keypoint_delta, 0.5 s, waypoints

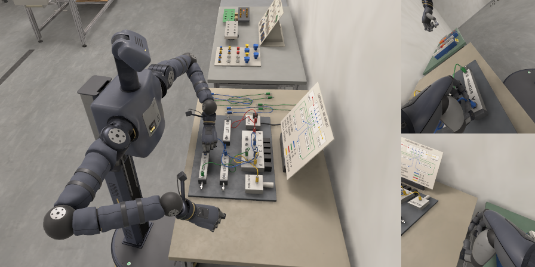R -11 1007 693, 4 94 34, 99 0 -12, 12, tips 17 28 106, 17 66 108, 6 44 74, -10 40 66, -21 39 59. L -25 1182 1207, -4 100 -7, 2 7 100, 0, tips 18 -37 103, 19 -56 105, 7 -45 62, -10 -43 56, -22 -42 51. Base. Camera 1250, -3 66 75, 100 4 0

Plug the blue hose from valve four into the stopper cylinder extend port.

R502500500504500499495501500t500500500i500500500m499500500r500500500l500500500 L500498500498499502498500502t501494500i501506500m500501501r500501500l500500500 B500500500
